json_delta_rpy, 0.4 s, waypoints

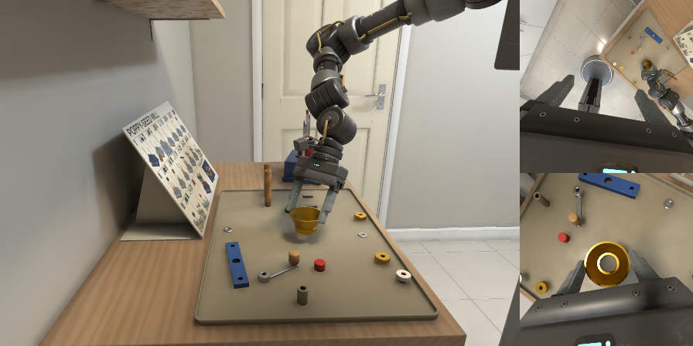R 433 -356 930, 48 13 -87, 27 -96 0, 76. L 455 -49 1431, 0 0 -100, 0 -100 0, 110. Base. Camera 876 193 1275, -48 -81 -34, -86 51 -1

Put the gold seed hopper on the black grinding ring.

{"right": {"position": {"x": -73.7, "y": -107.1, "z": 92.4}, "rotation": {"roll": 0.0, "pitch": 0.0, "yaw": -0.1}, "grip": 0.59}, "left": {"position": {"x": -0.8, "y": 0.0, "z": 0.2}, "rotation": {"roll": 0.0, "pitch": -0.1, "yaw": 0.0}}, "base": {"forward": -0.2, "left": 0.0, "turn_left": 0.0}}
